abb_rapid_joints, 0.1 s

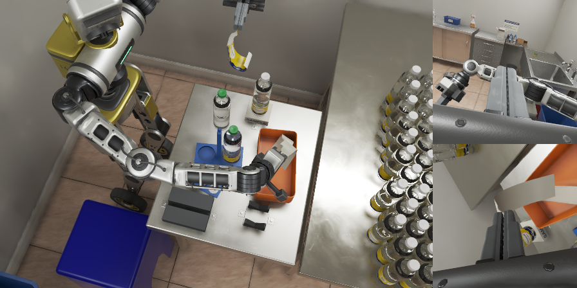R joints 89 21 -72 36 117 -71 -149, 676 -115 250, 29 72 -63, -23 -59 -78, 1. L joints 127 49 -97 91 -2 39 -57, 457 54 565, 18 -98 0, -98 -18 0, 0. Torso joints 480. Base. Camera 678 -643 1393, -16 40 -90, 93 37 0
T_ROB_R: MoveAbsJ [89.3,21.0,-71.6,35.7,117.0,-70.8,-148.9], vmax, fine, tool0;
T_ROB_R: g_MoveTo 1.0;
T_ROB_L: MoveAbsJ [127.3,49.3,-97.3,91.4,-1.5,39.3,-56.8], vmax, fine, tool0;
T_ROB_L: g_MoveTo 0.3;
Set_torso [480.3];
Set_base [0.0,0.0,0.0];

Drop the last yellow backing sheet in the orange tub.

T_ROB_R: MoveAbsJ [87.0,21.1,-71.9,34.8,118.1,-71.7,-153.4], vmax, fine, tool0;
T_ROB_R: g_MoveTo 0.0;
T_ROB_L: g_MoveTo 0.0;
